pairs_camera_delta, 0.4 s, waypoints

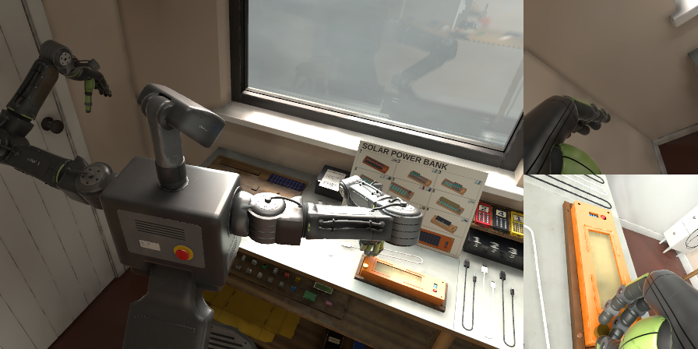R 346 246 1244, 0 80 60, 52 52 -68, 2, tips 15 40 124, 23 65 125, 5 49 123, -10 43 56, -22 42 51. L -545 -245 1279, -2 79 62, -24 60 -77, 96, tips 15 12 123, 21 -106 124, 4 -106 125, -13 -107 122, -28 -104 102. Base. Camera 1006, 3 -79 -62

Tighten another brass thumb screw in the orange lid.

R: position x=+2 y=+6 z=-1 rotation rx=+0.0 ry=+0.0 rz=-0.1 grip=-2 thumb thumb_x=+0 thumb_y=+0 thumb_z=+0 index index_x=+0 index_y=+1 index_z=+0 middle middle_x=+0 middle_y=+0 middle_z=+0 ring ring_x=+0 ring_y=+0 ring_z=+0 little little_x=+0 little_y=+0 little_z=+0 | L: rotation rx=+0.0 ry=+0.0 rz=+0.1 | base forward=+0 left=+0 turn_left=+0.0
